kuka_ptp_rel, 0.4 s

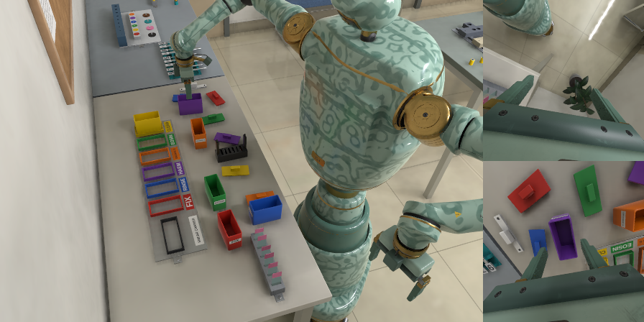R joints 52 98 -75 96 113 -72 39, 303 -594 101, 1 0 -100, 36 93 0, 65. L joints 48 104 -58 137 111 -85 61, 270 410 178, 1 -1 -100, 0 100 -1, 110. Torso joints 368. Base. Camera 822 631 1039, -37 -60 -71, -85 53 0

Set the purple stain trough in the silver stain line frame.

R: PTP_REL {A1 -1.39, A2 -1.83, A3 -1.59, A4 -1.67, A5 -0.86, A6 3.34, A7 -1.02}
L: PTP_REL {A1 0.00, A2 -0.03, A3 0.03, A4 0.01, A5 0.01, A6 -0.05, A7 0.06}
